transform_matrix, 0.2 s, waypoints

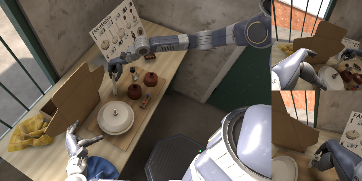R 580 -54 155, -7 48 -88, 99 -7 -11, 7, tips 15 30 125, 16 59 126, 7 44 72, -10 40 63, -21 39 57. L 496 253 214, 1 -84 -55, -100 -1 0, 96, tips 15 12 123, 23 -106 124, 6 -106 125, -10 -40 66, -22 -39 60. Base. Camera 229 390 910, 24 -48 -84, -87 -48 3
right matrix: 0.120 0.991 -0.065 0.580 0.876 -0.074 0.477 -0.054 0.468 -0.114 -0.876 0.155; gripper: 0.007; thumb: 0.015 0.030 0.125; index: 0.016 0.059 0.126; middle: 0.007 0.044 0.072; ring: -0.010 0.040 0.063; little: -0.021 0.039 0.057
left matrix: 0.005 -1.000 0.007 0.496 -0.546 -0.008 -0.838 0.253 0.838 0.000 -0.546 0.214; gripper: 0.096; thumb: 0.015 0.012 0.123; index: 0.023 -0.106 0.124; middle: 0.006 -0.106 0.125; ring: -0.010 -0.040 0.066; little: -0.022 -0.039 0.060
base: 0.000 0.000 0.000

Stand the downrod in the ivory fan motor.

right matrix: 0.120 0.991 -0.065 0.580 0.875 -0.075 0.478 -0.054 0.468 -0.114 -0.876 0.155; gripper: 0.000; thumb: 0.016 0.045 0.121; index: 0.018 0.045 0.122; middle: 0.007 0.044 0.069; ring: -0.010 0.040 0.060; little: -0.020 0.039 0.055
left matrix: 0.005 -1.000 0.007 0.496 -0.546 -0.008 -0.838 0.254 0.838 0.000 -0.546 0.214; middle: 0.005 -0.106 0.125; ring: -0.010 -0.040 0.067
